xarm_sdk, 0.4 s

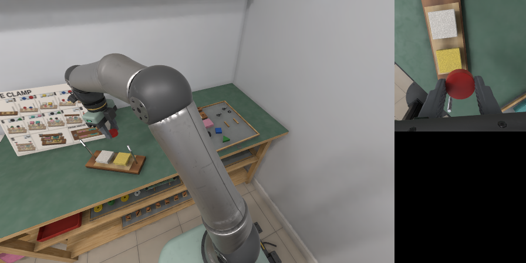R 536 263 953, 0 0 -100, 84 -55 0, 38. Base. Camera 7 118 1393, 64 -28 -72, -39 -92 0
arm.set_servo_cartesian([536.0, 263.4, 953.0, -180.0, 0.2, 56.8])
arm.set_gripper_position(290)
base.move(0.0, 0.0, 0.0)

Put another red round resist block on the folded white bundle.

arm.set_servo_cartesian([551.6, 338.6, 924.1, -180.0, 0.1, 58.5])
arm.set_gripper_position(214)
base.move(0.0, 0.3, 0.0)
